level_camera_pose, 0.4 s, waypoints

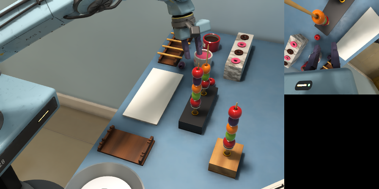R 110 590 809, 17 93 -34, -89 0 -45, 30. Camera 740, -4 68 73, 100 5 0
R528647452517593466411500455030

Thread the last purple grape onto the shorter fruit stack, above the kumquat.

R524658466501599488401499488030
